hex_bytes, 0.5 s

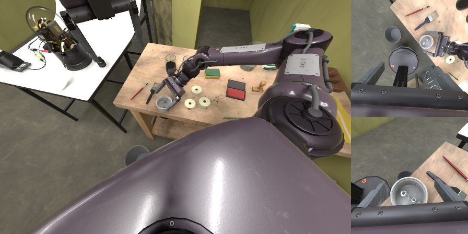R -69 508 367, -68 64 -36, -52 -7 85, 110. L -148 185 296, 0 100 0, 85 0 52, 110. Camera 578, 0 89 46, 100 0 0

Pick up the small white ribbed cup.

6B87DA9117E17F8804000800800800800800800000
